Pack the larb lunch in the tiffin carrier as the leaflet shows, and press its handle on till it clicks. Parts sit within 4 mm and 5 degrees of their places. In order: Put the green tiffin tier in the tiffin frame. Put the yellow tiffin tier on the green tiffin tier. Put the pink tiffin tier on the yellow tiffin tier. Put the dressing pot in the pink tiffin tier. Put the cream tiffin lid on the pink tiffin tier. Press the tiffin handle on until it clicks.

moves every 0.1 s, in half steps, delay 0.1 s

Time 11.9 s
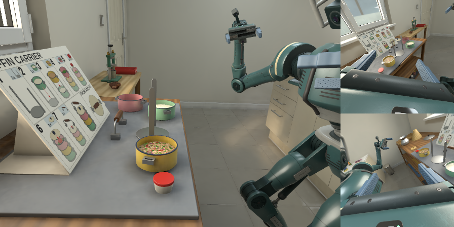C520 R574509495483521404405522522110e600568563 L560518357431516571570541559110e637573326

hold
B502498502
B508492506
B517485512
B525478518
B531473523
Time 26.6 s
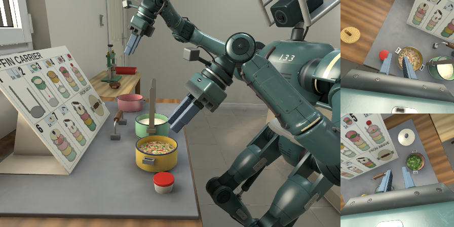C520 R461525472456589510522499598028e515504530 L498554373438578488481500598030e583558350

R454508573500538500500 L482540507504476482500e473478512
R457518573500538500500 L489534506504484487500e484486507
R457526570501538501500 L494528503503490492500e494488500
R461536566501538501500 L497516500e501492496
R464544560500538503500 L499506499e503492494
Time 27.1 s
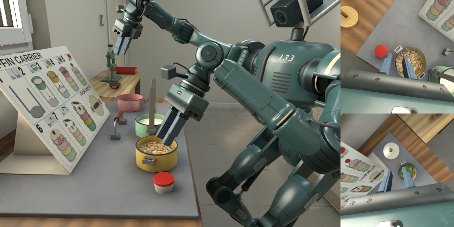C520 R449528491462589525554499584028e515506532 L494563375453586482463500593030e577554353

R470556552500538503500 Le501492496
R475568544500536500500
R484572530500534500500 L500500500
R490570518501530501500
R496556507501518501500
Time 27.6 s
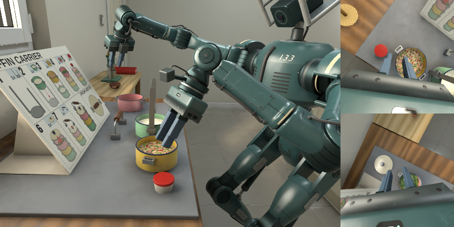C520 R441543504471589537578500562028e512512532 L494564375454587481463500593030e577553352

R499538504500508500500
R500518503500504500500
R500506500
hold
hold
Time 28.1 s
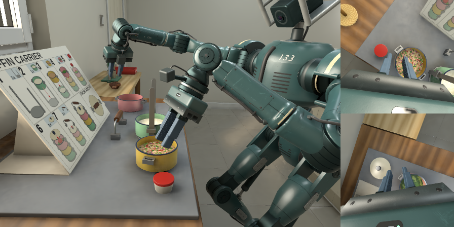C520 R441552505474588540584500554028e511516532 L494564375453587481463500593030e577553352

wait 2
L500510500
L501520499
L501534499
L503542500
L503540500
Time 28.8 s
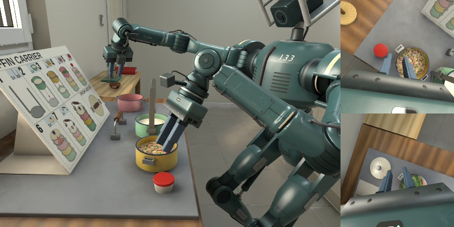C520 R441552505474588540584500554028e511516532 L494568375453586481463500593030e578554352

L500528500
L499514499
hold
hold
L501500501500502500470
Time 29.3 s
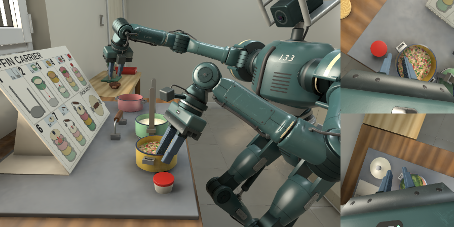C520 R441552505474588540584500554028e511516532 L494574375453587481463500593030e580557352

hold
L500500500500500500500
hold
hold
hold
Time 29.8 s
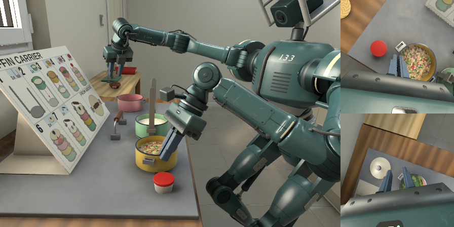C520 R441552505474588540584500554028e511516532 L494574375453587482463500593005e580557352

hold
hold
L500488500
L501472501
L511454509
L525442517501496501500
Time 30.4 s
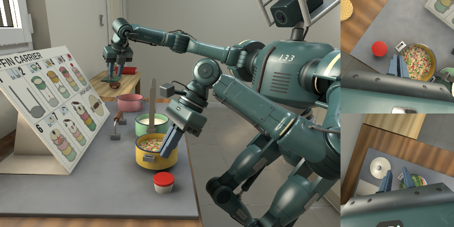C520 R441552505474588540584500554028e511516532 L495571375454587481463501593005e579556352

L546436533501490501500e496460490
L562434552501488501500e497436483
L567438566500486500500e490426490
L561442574501484499500e480418503
L551442584503484500500e469408514
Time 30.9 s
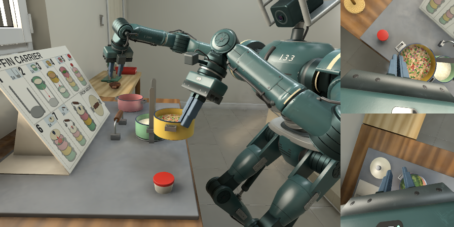C520 R441552505474588540584500554028e511516532 L508556387455586477455500589005e578544349

L539444591501484501500e463404528
L521446596500484500500e453398552
L502446596501486499500e454396565
L479458585503488500500e462408567
L461470566501490501500e472426563
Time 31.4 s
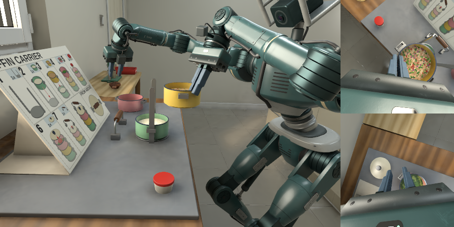C520 R441552505474588540584500554028e511516532 L514542410460587471443501582005e568519359

L460482539e485448545
L469490519e494472525
L483494505e501484507
L491498503e504486501
Le507484499
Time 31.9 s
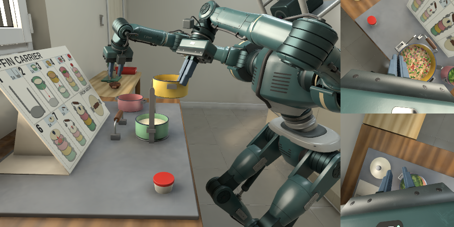C520 R441552505474588540584500554028e511516532 L506539418460587470440500580005e564507370

L499498501501500501500
hold
hold
hold
L490494501e504488504
L476490501501502501500e503478511
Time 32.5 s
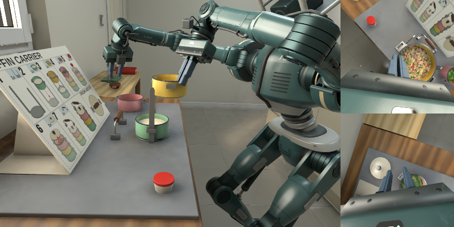C520 R441552505474588540584500554028e511516532 L506539418460587470440500580005e564505370

L453486504e495478524
L441488505e487488532
L446494505
L463498502
L483502503
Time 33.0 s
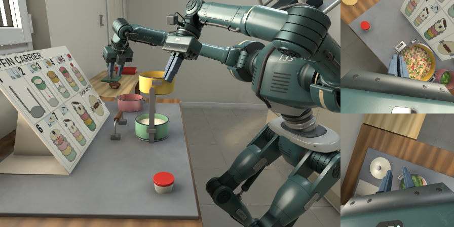C520 R441552505474588540584500554028e511517532 L495537419460587471441500581005e562501376

L494508503
L501516501
L500520500
L500514500
hold
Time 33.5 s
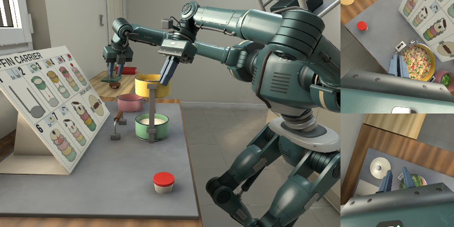C520 R441552505474588540584500554028e511517532 L493540419460587471441500581005e561503377

hold
hold
L500508500
L500520500
L500540500
L501556501
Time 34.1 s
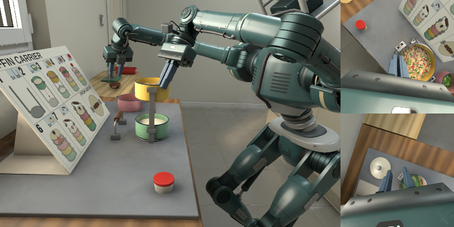C520 R441552505474588540584500554028e511517532 L492543419460587471441500581005e561504376

L501564501
L501564501
L500550500
L500534500
L500520500
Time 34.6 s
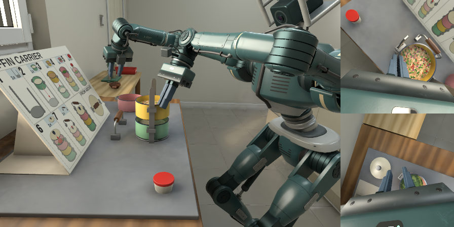C520 R441552505474588540584500554028e511517532 L493558419460587471441500581005e559511374

L500514500500500500518
L500506500
hold
hold
hold
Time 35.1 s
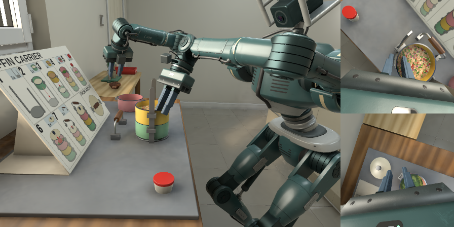C520 R441552505474588540584500554028e511516532 L492562419460587471441500581023e559513374

hold
R503504489 L501490501
R510510473 L501476501
R518522449 L500462500
R522532434 L504456496
R522548434 L517460486
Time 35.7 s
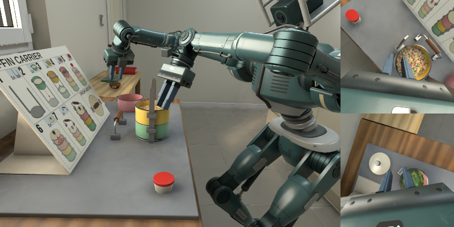C520 R443555498474588540584500554028e511517529 L493556419460587471441500581023e559511374

R519556448 L533468474500502500510
R510550470 L549478452500506500500
R504536487 L560488433500508500516
R501520496 L559498417500508500500
L551504411500508500514e575510419
